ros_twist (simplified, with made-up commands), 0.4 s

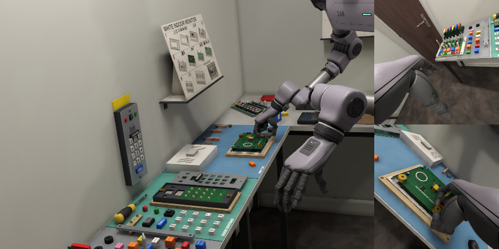R 209 -403 32, 0 0 -100, 84 -55 0, 5, tips 15 31 109, 22 57 109, 5 45 63, -12 43 56, -28 40 51. L 592 425 223, 0 0 -100, -100 0 0, 96, tips 15 12 123, 26 -105 124, 5 -106 125, -16 -106 122, -40 -102 103. Base. Camera 1113 1197 706, -31 -90 -30, -93 36 -11

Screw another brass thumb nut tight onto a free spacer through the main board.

right_twist: {linear: {x: 0.001, y: 0.002, z: 0.003}, angular: {x: 0.00, y: 0.00, z: 0.00}}
right_gripper: {position: 0.007}
right_thumb: {thumb_x: -0.006, thumb_y: -0.028, thumb_z: 0.010}
right_index: {index_x: 0.002, index_y: 0.023, index_z: 0.008}
right_middle: {middle_x: 0.000, middle_y: 0.000, middle_z: 0.000}
right_ring: {ring_x: 0.000, ring_y: 0.000, ring_z: 0.000}
right_little: {little_x: 0.000, little_y: 0.000, little_z: 0.000}
left_twist: {linear: {x: 0.000, y: 0.000, z: 0.000}, angular: {x: 0.00, y: 0.00, z: 0.00}}
left_gripper: {position: 0.096}
left_thumb: {thumb_x: 0.000, thumb_y: 0.000, thumb_z: 0.000}
left_index: {index_x: 0.000, index_y: 0.000, index_z: 0.000}
left_middle: {middle_x: 0.000, middle_y: 0.000, middle_z: 0.000}
left_ring: {ring_x: 0.000, ring_y: 0.000, ring_z: 0.000}
left_little: {little_x: 0.000, little_y: 0.000, little_z: 0.000}
cmd_vel: {linear: {x: 0.000, y: 0.000}, angular: {z: 0.000}}
